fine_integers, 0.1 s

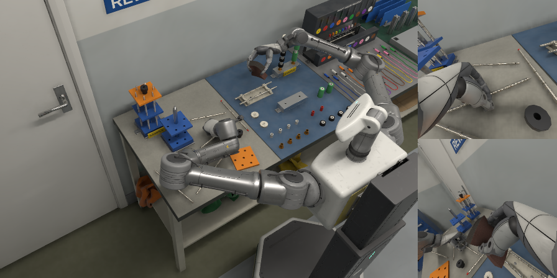R 682 -74 218, -42 73 -55, 87 50 0, 36, tips 13 20 135, 25 73 136, 7 71 136, -11 78 132. L 600 178 6, 8 -28 -96, -96 -27 0, 0, tips 18 -43 123, 19 -59 124, 7 -48 68, -11 -47 60. Base. Camera -315 826 1362, 52 -34 -78, -54 -84 1
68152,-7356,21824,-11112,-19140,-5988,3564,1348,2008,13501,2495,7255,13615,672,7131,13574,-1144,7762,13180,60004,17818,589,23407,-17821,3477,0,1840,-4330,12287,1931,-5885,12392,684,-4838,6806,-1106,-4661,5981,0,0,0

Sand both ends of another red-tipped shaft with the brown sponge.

68129,-7340,21840,-11101,-19140,-5994,2064,1469,2819,13469,2460,6944,13520,656,6776,13458,-1178,7573,13139,59948,17819,378,23454,-17780,3517,0,2039,-7126,10687,2554,-3325,10405,679,-4856,6848,-1107,-4664,5974,5,5,0
